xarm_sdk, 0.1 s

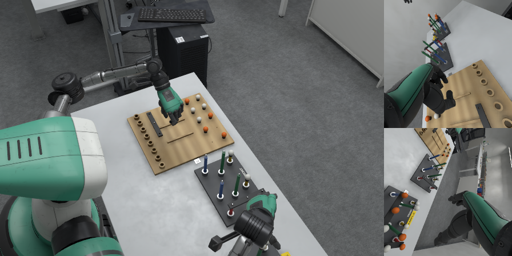R 540 -309 328, 46 -27 -84, 31 94 -13, 96, tips 15 -12 123, 21 106 124, 4 106 125, -13 107 122, -28 104 102. L 515 277 133, 1 -1 -100, -13 99 -1, 10, tips 18 -29 107, 18 -64 108, 6 -43 74, -10 -40 66, -22 -39 60. Base. Camera 180 -571 1211, 29 56 -78, 89 -45 1
right.set_servo_cartesian([540.3, -309.1, 328.3, -171.0, 31.3, 166.4])
right.set_gripper_position(850)
right.move_thumb(15.0, -12.0, 123.1)
right.move_index(21.1, 105.6, 124.2)
right.move_middle(4.0, 106.3, 125.3)
right.move_ring(-12.5, 106.7, 121.6)
right.move_little(-28.2, 104.4, 102.2)
left.set_servo_cartesian([514.9, 277.3, 133.3, -179.2, 0.4, -172.5])
left.set_gripper_position(89)
left.move_thumb(17.7, -28.9, 106.6)
left.move_index(17.5, -64.5, 107.8)
left.move_middle(6.3, -43.4, 74.3)
left.move_ring(-10.1, -40.0, 66.1)
left.move_little(-21.7, -38.9, 59.7)
base.move(0.0, 0.0, 0.0)

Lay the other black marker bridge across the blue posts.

right.set_servo_cartesian([540.3, -309.3, 328.8, -170.9, 31.3, 166.4])
left.set_servo_cartesian([504.4, 333.5, 128.9, -179.7, -0.1, -171.5])
left.set_gripper_position(87)
left.move_thumb(18.0, -29.1, 106.6)
left.move_index(17.7, -64.0, 107.7)
left.move_middle(6.3, -43.4, 74.1)
left.move_ring(-10.1, -39.5, 65.7)
left.move_little(-21.3, -38.9, 60.2)
